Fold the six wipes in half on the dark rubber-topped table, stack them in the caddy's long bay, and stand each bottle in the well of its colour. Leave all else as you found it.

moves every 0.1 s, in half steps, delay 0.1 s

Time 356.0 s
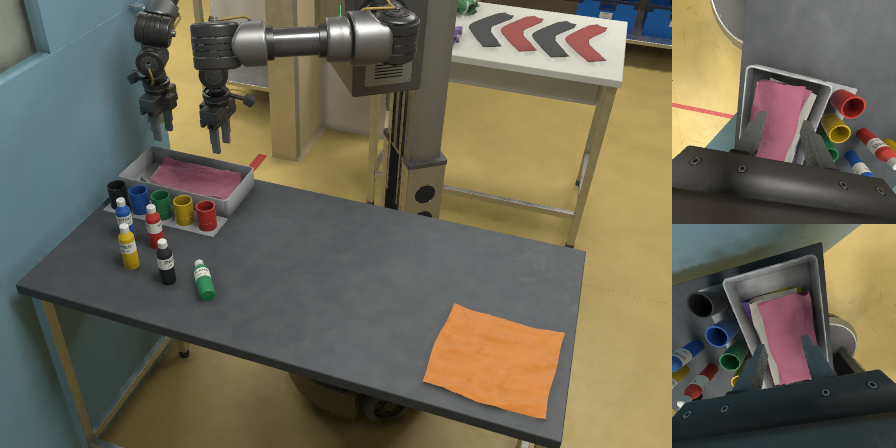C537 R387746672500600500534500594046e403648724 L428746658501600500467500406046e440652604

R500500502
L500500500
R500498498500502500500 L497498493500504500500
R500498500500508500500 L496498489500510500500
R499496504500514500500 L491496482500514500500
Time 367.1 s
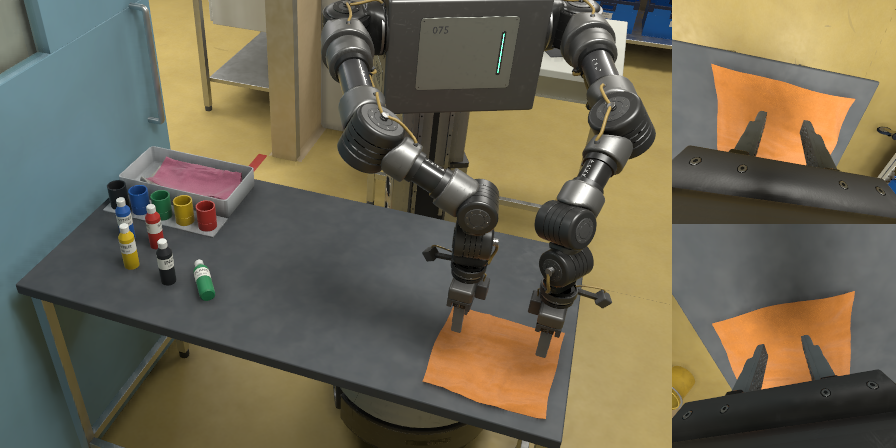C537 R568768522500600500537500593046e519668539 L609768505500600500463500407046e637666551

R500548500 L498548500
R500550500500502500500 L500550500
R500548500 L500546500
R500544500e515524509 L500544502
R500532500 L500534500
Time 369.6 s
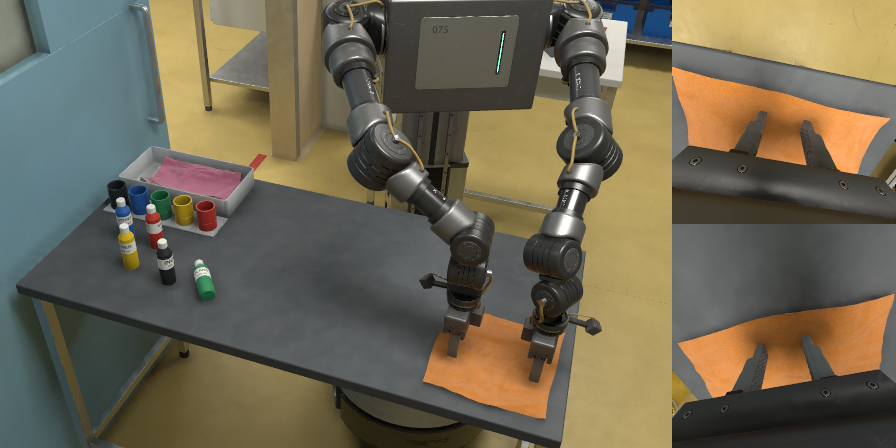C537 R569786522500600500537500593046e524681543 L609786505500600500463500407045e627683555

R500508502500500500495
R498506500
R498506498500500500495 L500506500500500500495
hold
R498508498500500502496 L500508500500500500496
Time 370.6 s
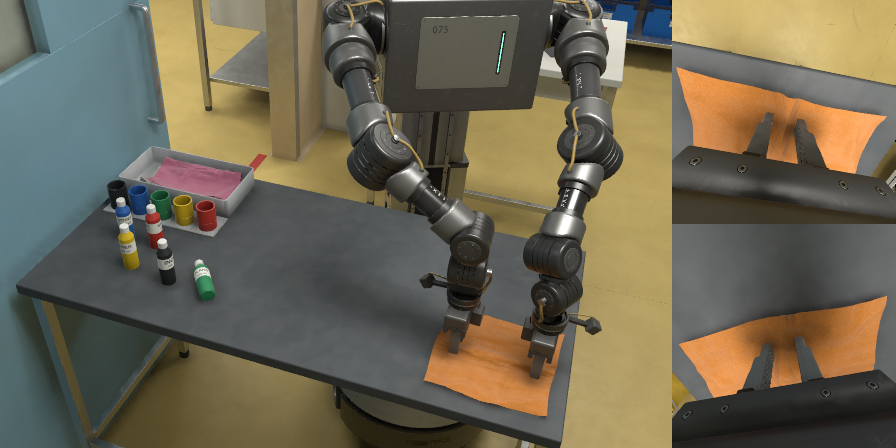C537 R569786522501600500537500593025e524681543 L609786506500600500463500407025e627682555

R498508498500500500496 L500508498500500500496
hold
R498508498500500500495 L500506500500500500495
hold
R498508498500500502495 L500508498500500500496
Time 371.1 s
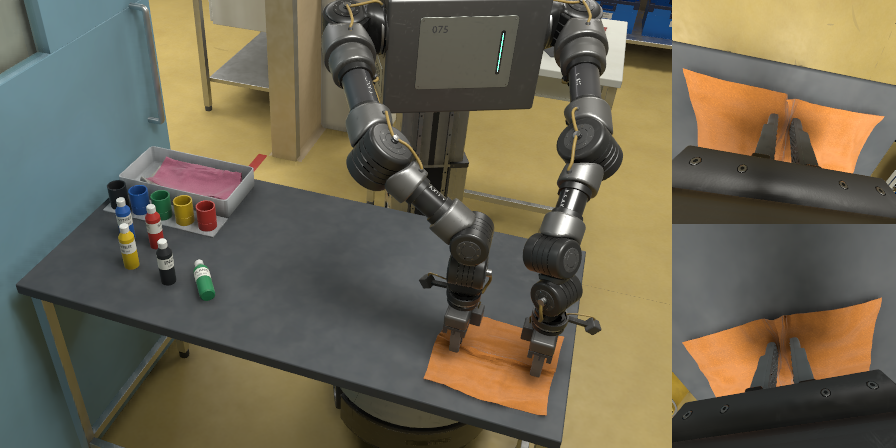C537 R569786522501600500537500593017e523681543 L609786506500600500463500407017e627682555

hold
R498506498500500500496 L500508498500500500495
hold
R498508498500500500495 L500506498502500500495
R498508498500500500495
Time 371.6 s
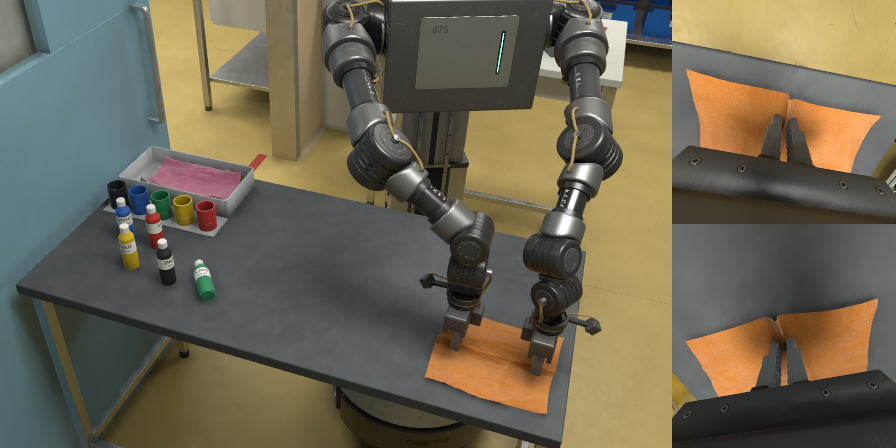C537 R569786522500600500537500593002e524681543 L609786505500600500462500407002e627683555

L500508500500500500500
hold
R498506500
hold
R498508500
hold
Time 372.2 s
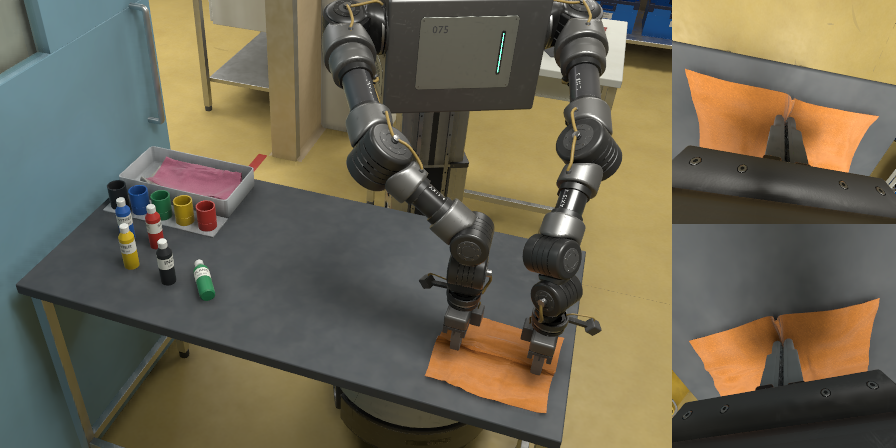C537 R569786522501600500537500593002e523681543 L609786505500600500462500407002e627683555

L502506500
hold
L502508500
hold
hold
hold
hold
hold
hold
hold
L500506500
hold
hold
L502508500
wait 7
L502506500
hold
L500508500
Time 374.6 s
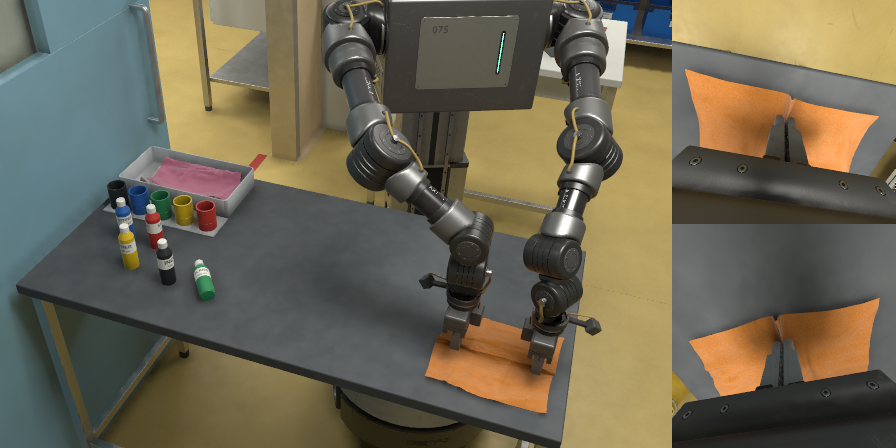C537 R569786522501600500537500593002e523681543 L609786505500600500462500407002e627683555

hold
hold
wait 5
L502506500
hold
L502508500
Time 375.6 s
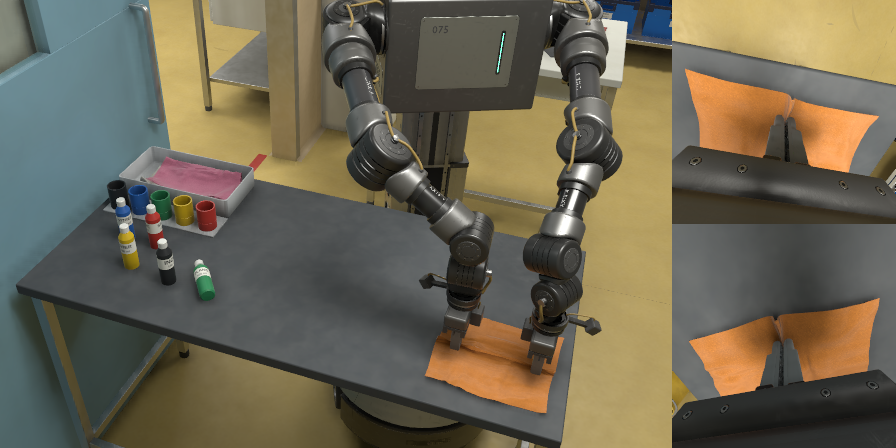C537 R569786522501600500537500593002e523681543 L609786505500600500462500407002e627683555

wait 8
L500506500
hold
L502508500
hold
hold
hold
R500502500 L502502500
R500496500 L502498500
R500488500 L502488500
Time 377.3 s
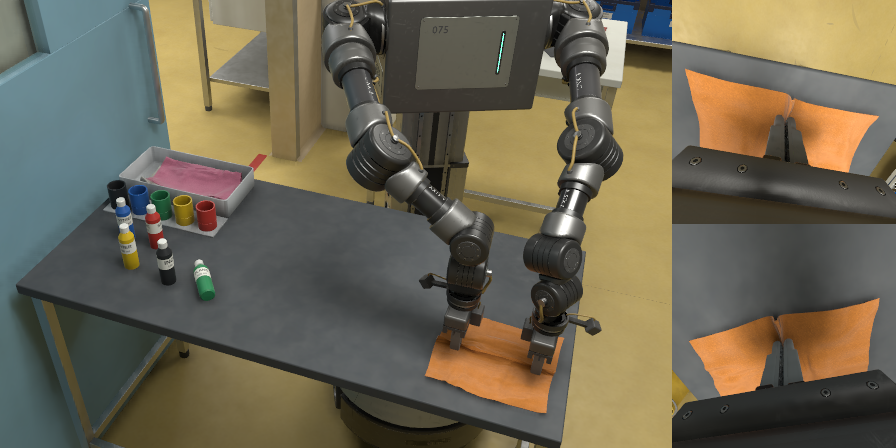C537 R569786522500600500537500593002e523681543 L609786505500600500462500407002e627682555

R500478502 L502478502e517488495
R500470502 L500468502e520482494
R500466500 L500466502e520476492
R498464498 L500464500
R498464500 L500464498
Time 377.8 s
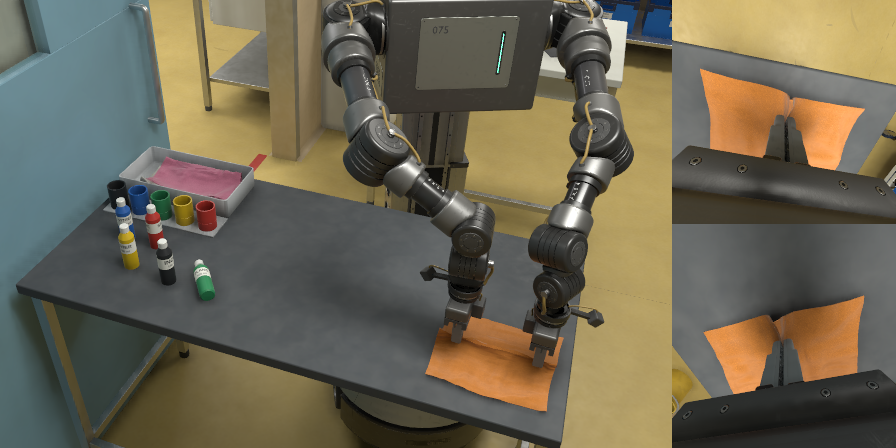C537 R569779522501600500537500593002e521676541 L609778505500600500462500407002e632677553

R498462498 L500464498
R498462498 L498462498
R498464500 L498464500
R498466498500502502500 L500464498
R500468498 L500466498
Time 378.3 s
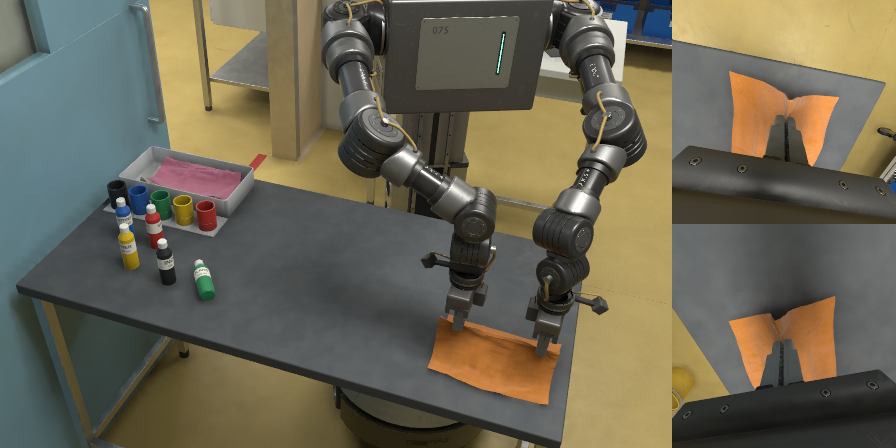C537 R568770521500600500537500593002e519671540 L608770505500600500462500407002e635671552

R498466498 L499466496
R498466498502500500500 L498466498
R496464497 L498464498
R497460493 L497460493
R497458495e493466496 L497460493
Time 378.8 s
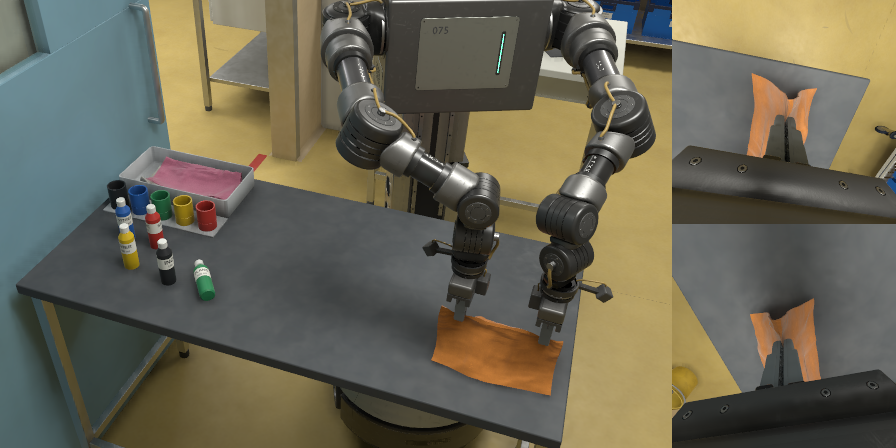C537 R568761520500600500538500593002e517664539 L608761504500600500462500407002e638664551

R500472502 L502470502
R504488511 L506488513
R508508520 L510508520
R511520527 L511520525
R511526529 L511526527
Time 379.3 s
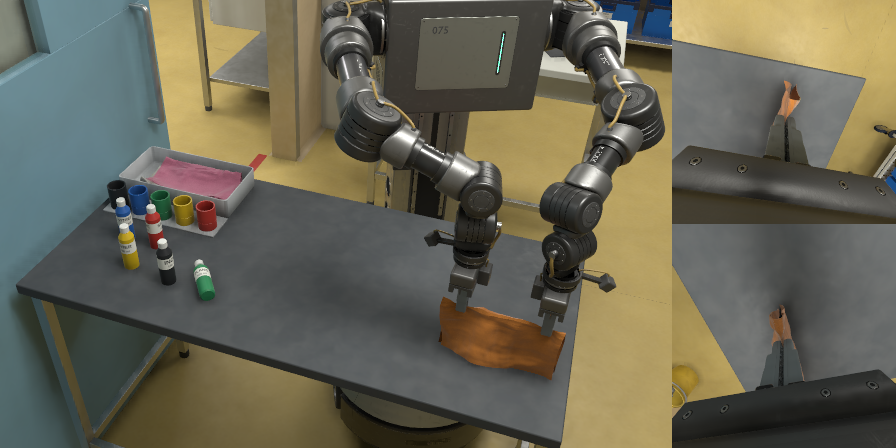C537 R569758522500600500538500593002e517661538 L609758506500600500462500407002e641661551

R511524527 L509524524
R509522524 L509524524
R507524524 L509524524
R507526524 L511524525
R509526524 L511524525
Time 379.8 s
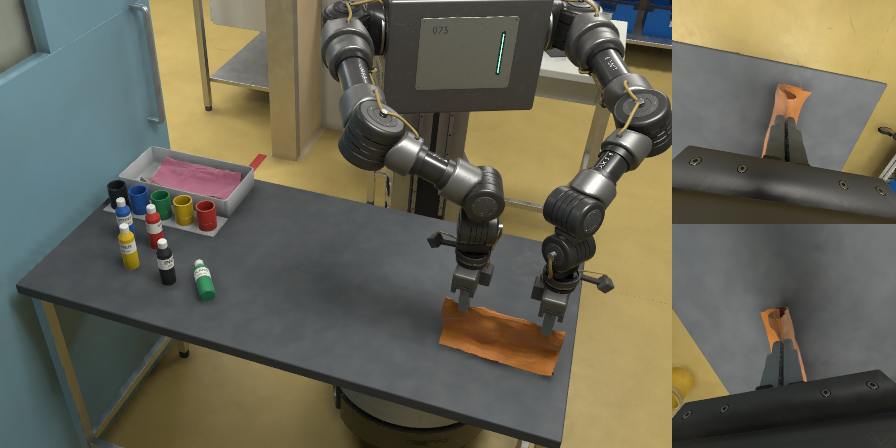C537 R571765529500600500538500593002e519667539 L612765513500600500462500407002e648665552

R509526524 L511526525
R509526526 L509528524
R509524524 L509526524
R509524524 L509524524
R511526525 L511524525e514510503
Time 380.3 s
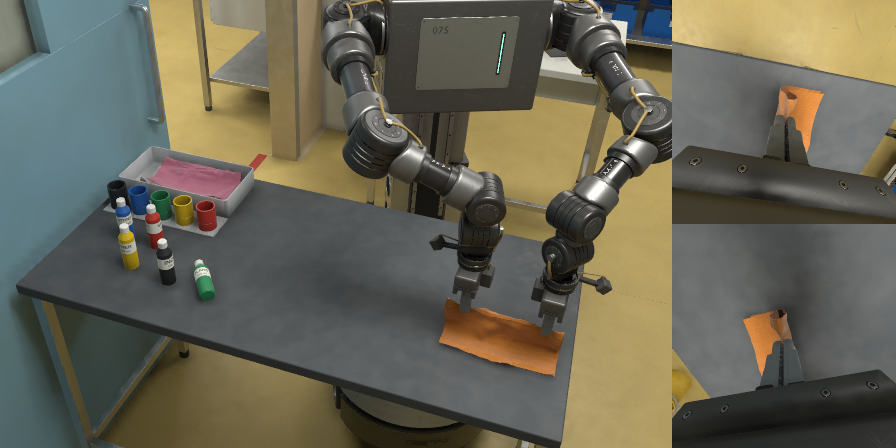C537 R574770534500600500538500593002e521671540 L614771518500600500462500407002e652668553

R509526524 L511524525
R509524524 L511524525
R509524526 L509524524
R509524526e513516507 L509524526
R509524526e515516507 L511524527
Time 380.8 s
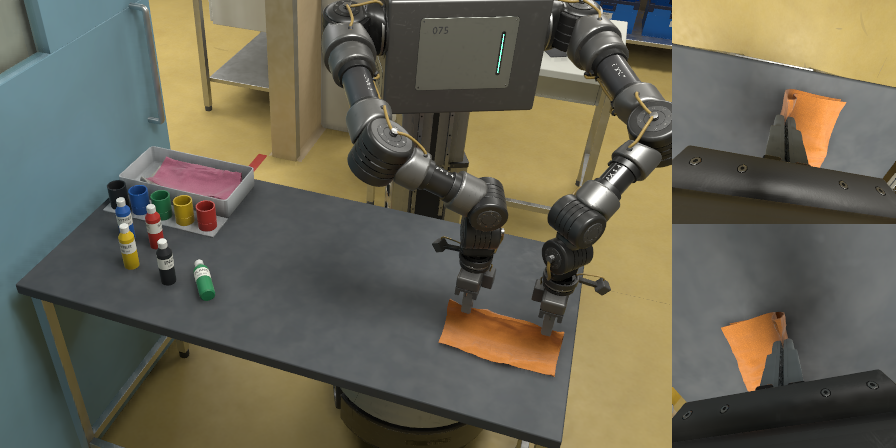C537 R576777541500600500538500593002e523677542 L616777524500600500462500407002e656672554

R511522527e515514507 L511522529
R513520529 L513520527
R513518529 L513520529502500500500
R510516531 L513518529
R509514526 L511514527
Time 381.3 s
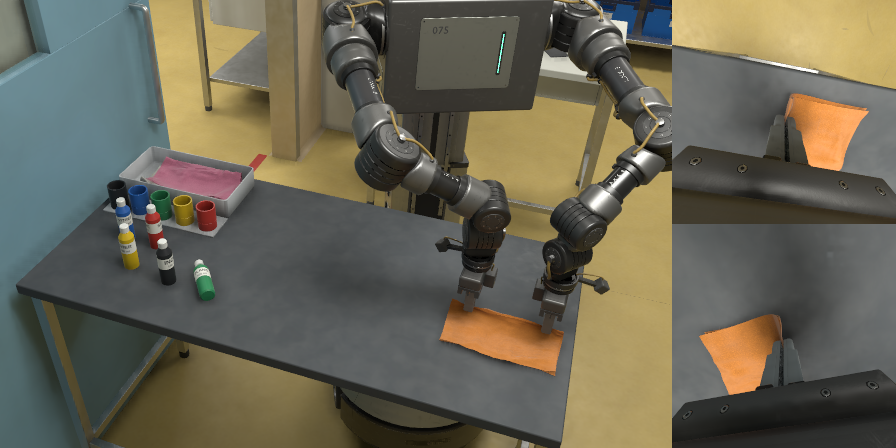C537 R579782547500600500538500593002e527681544 L619782531500600501463501407002e661675556

R507512524 L510510522
R507510518 L507508518
R504506513 L506506513
R503502507 L503504507
L502502502
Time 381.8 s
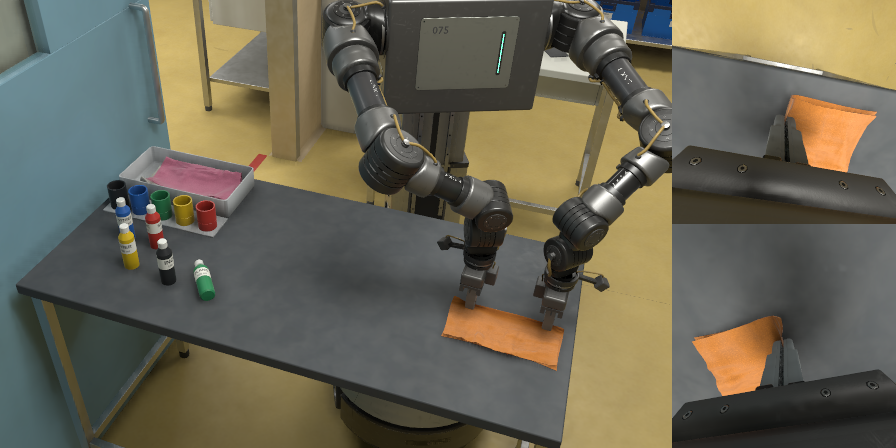C537 R581784552500600500538500593002e529684545 L621784536500600501462501407002e664677557

hold
R498500500
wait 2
R498492498 L500492500500498500500
R495484495500496500500 L498484502500496500500
R491474492500494500500 L496474501500494500500
R488466489500492500500 L494466501500492500500
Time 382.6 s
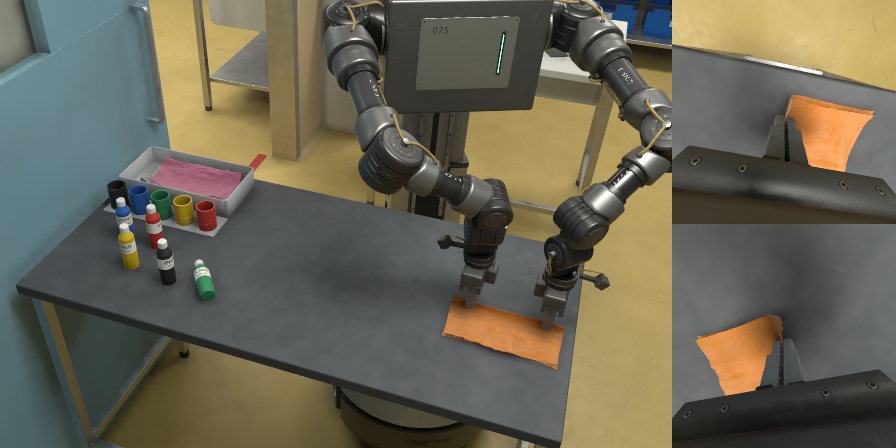C537 R580783552500600500537500593002e529683545 L621783536500600501464501407002e665676557

R486456487500490500500 L492454500498488500500
R483448484500488502500 L489448502498486500500
R482446486500486502500 L489446504500486500500e500460492
R482446488500486500500e480450486 L487446506500486500500e498462491
R480448490502486500500 L486448509500488498500
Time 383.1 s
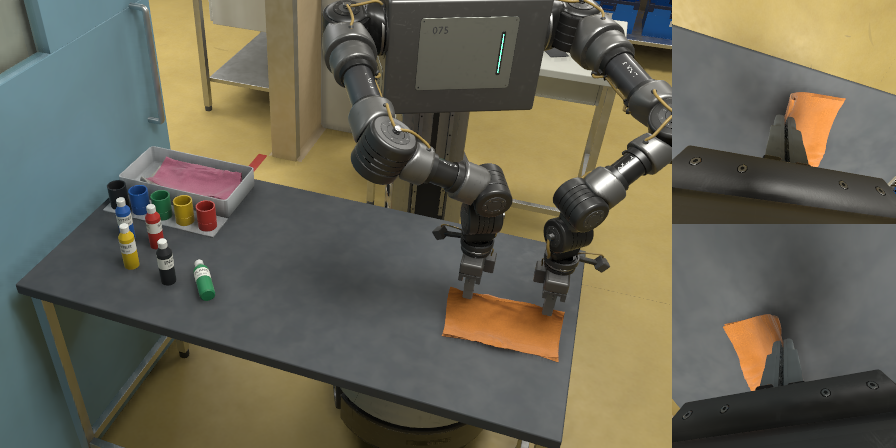C537 R577771548499600500527501596002e523672541 L619771537500600500474500403002e666668556

R477448491502486500500 L483448513500488500500
R477448493500486500500 L483448515500486500500
R476448495500486500500 L482448517502486500500
R478448500500486500500 L482448519502486498500
R475448501500488500500 L480448518500486500500
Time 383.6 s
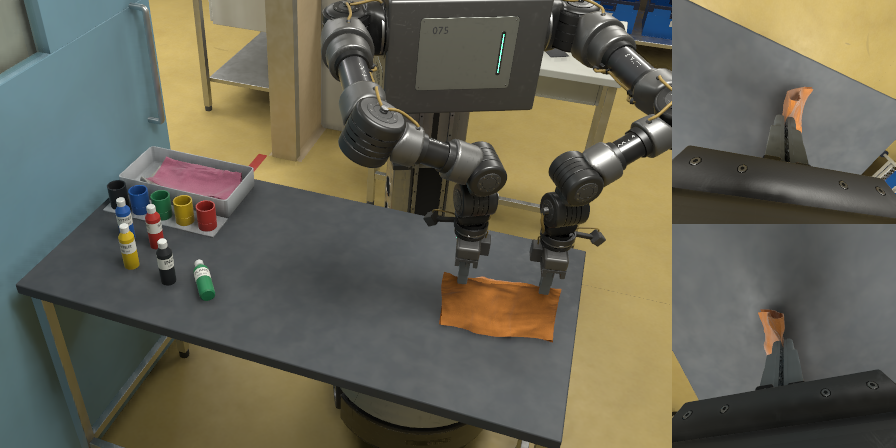C537 R572759546500600500516500599002e518663539 L615759540500600500484500401002e666662555

R475450501500488500500 L478450520500486500500
R475450501500486502500e478454496 L477450522500488500500e485454493
R475452503500486502500e484442499 L477452524500488498500e479444492
R475452505500486500500e484434501 L476452526500486498500e474448495
R474452507502488500500e479440502 L476452528500486500500e478458498
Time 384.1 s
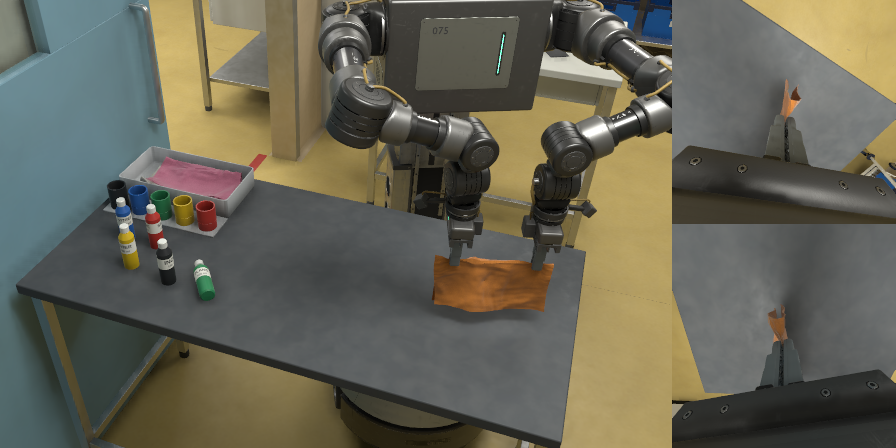C537 R566747547500600499505501600002e512652538 L609747545500600500495500400002e664652554

R474452507502486500500 L475452526500486500500e478452498
R475452505502486500500 L475452526500488500500e476444499
R476454506500486500500 L476454526502488500500e475450501
R478458506500488500500 L476458526502488500500
R480464506500490502500 L480464520500488500500
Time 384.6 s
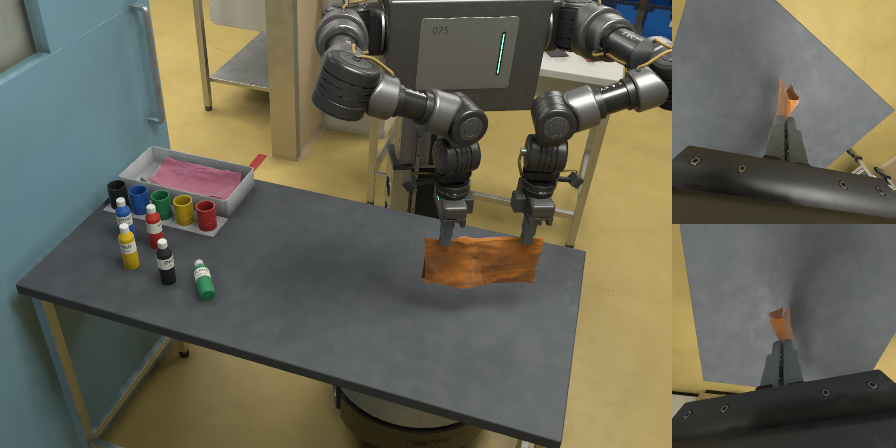C537 R560735548500600500493500600002e506640539 L603735551500600500507500400002e658640554

R485474505500492502500 L487472516500492500500
R489480502 L489480512500494500500
R496490501500498500500
hold
L500500500
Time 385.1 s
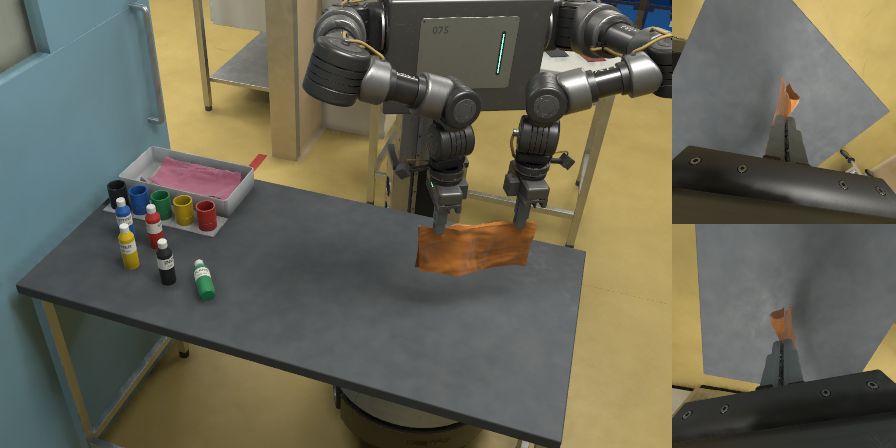C537 R557729549500600499488500599002e502635540 L600729555500600499514499401002e655635554

hold
hold
hold
B496500500
B486500500
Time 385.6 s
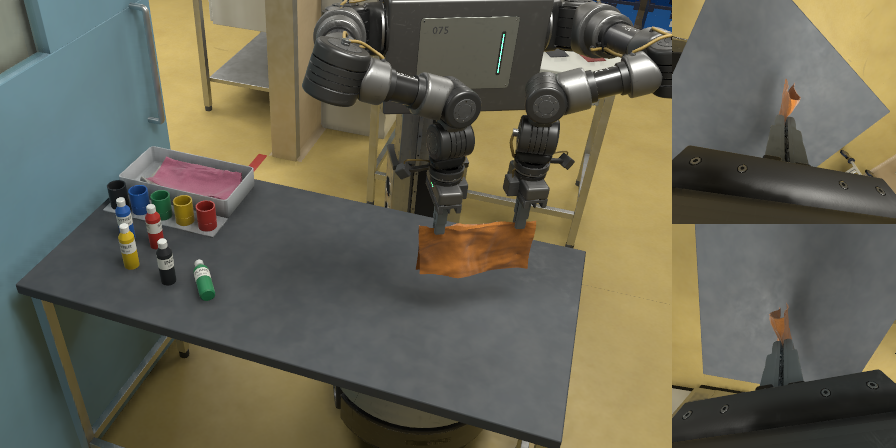C537 R557729549500600500488500599002e502635540 L600729555500600500514500401002e655635554

B474500500
B464500500
B455500500
B446500500
B440500500
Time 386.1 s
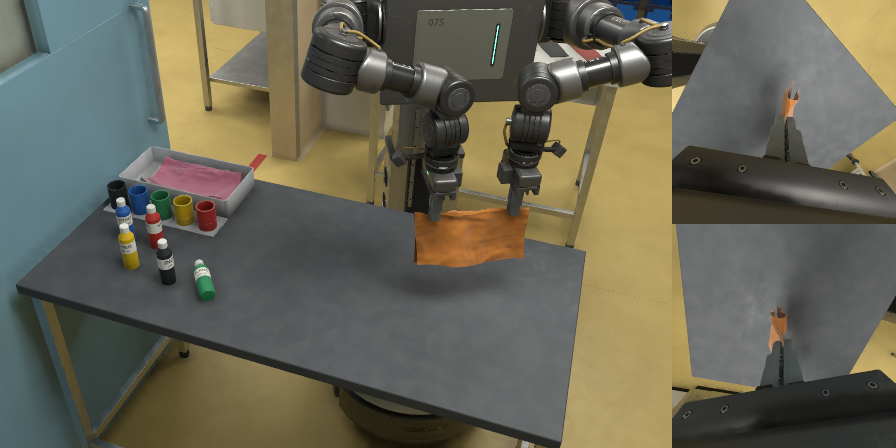C537 R555729564500600500488500599002e501635554 L598729569500600500514500401002e654635569

B436500500
B433500500
B434500500
B435500500
B440500500
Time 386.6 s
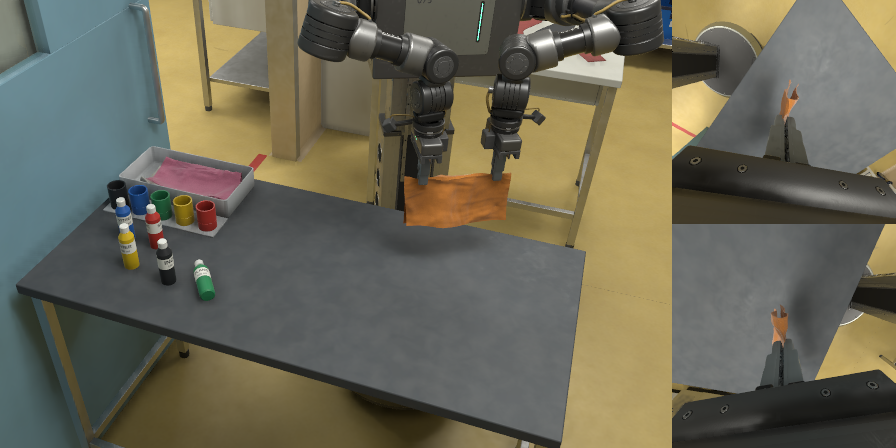C537 R552729598500600500488500599002e497635589 L595729604500600500514500401002e650635603

B446500500
B454500500
B464500500
B474500500
B485500500
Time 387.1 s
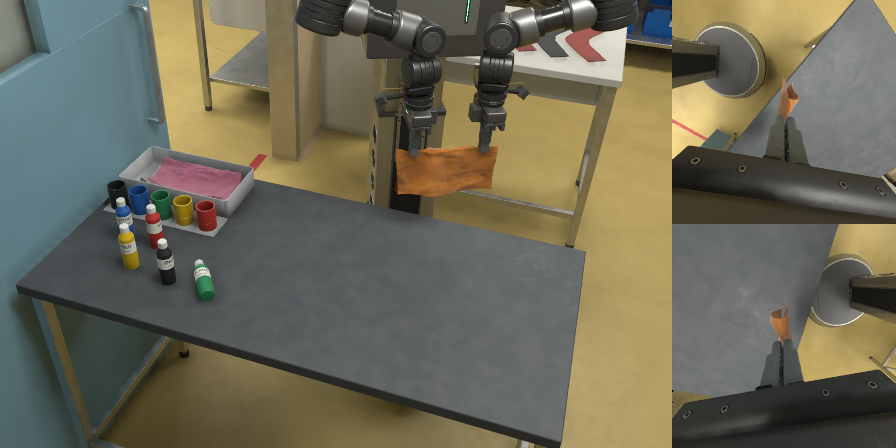C537 R549728626500600499488501599002e495635616 L592728631500600499514499401002e648635630

B496500499
L501502494 B502500494
R499502494 B505500486
B507500478
B509500470
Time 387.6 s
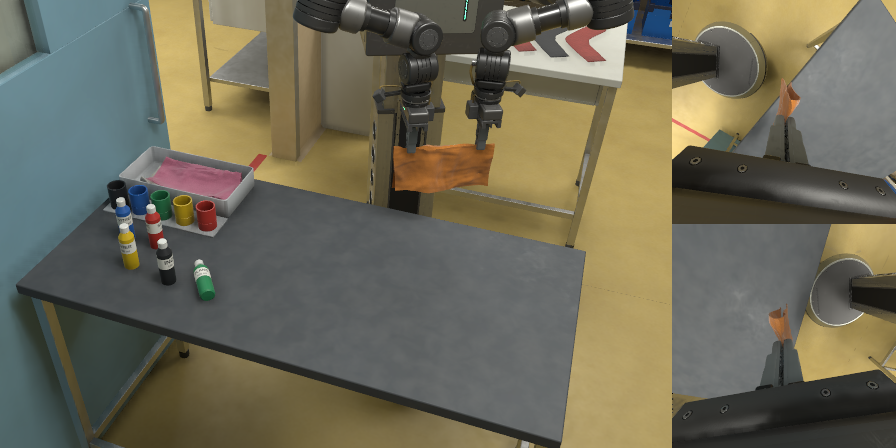C537 R547729628500600500489500599002e492635620 L590729633500600500512500401002e646635631

B511500463
L498500500 B513499456
B515499450
R496502497 B517499445
L498500500 B519499439
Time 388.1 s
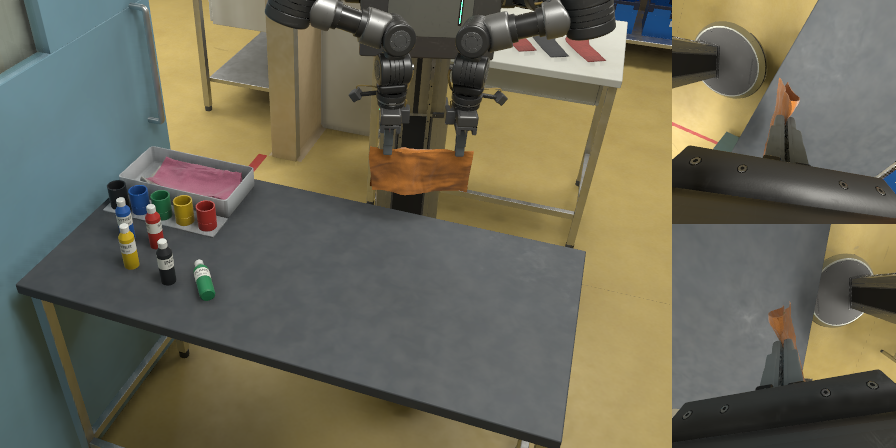C537 R532729625500600500504500600002e476635625 L575729624500600500497500400002e630635614

B521499433
L498498502500502498500 B522498428
R498500502 B523498424
B524498422
B524498421
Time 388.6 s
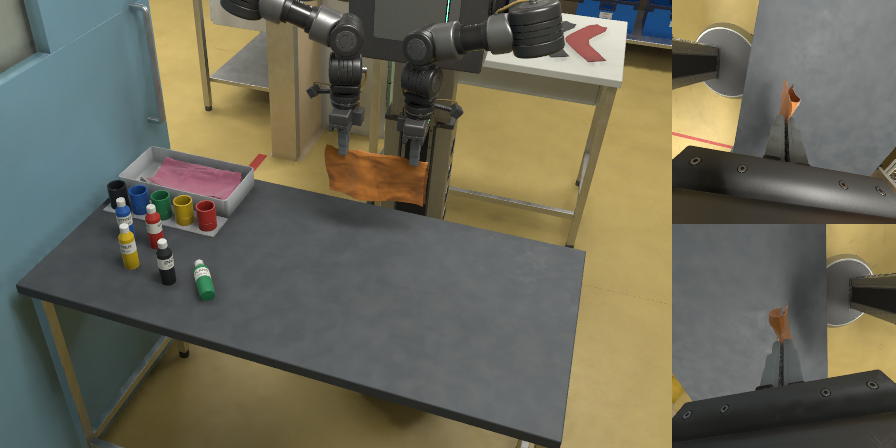C537 R501729626500600500532500595002e445635644 L542728612500600500468500405002e587635585

R500498502 B525498419
B526498417
L500500502 B526498417
B525498416
B525498418
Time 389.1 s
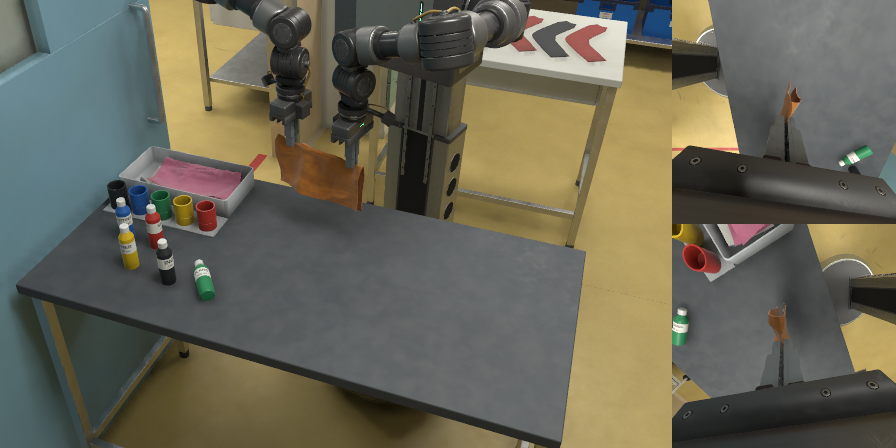C537 R472728635500600500557500582002e425635665 L508728610500600500443500418002e548635573

B525498418
B524498421
B523498425
B522498429
B521498432
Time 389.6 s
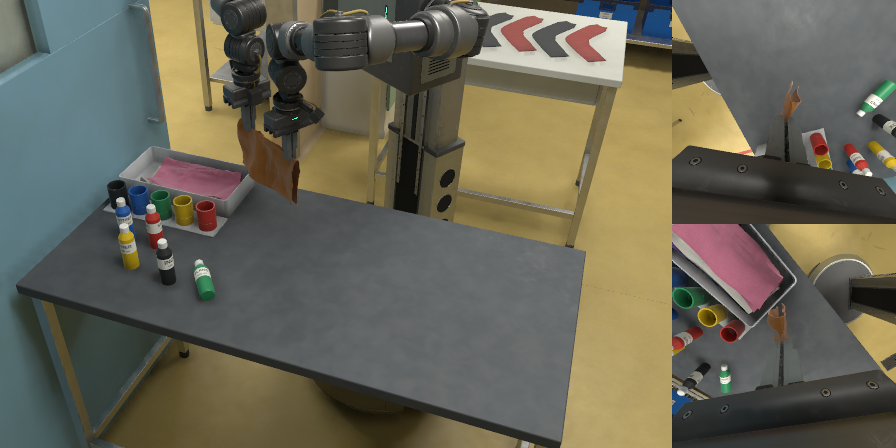C537 R445729653500600500579500561002e410635696 L472729619500600500421500438002e500635571

B519498438
B517498443
B515498450
B513498457
R502500498 B512499462
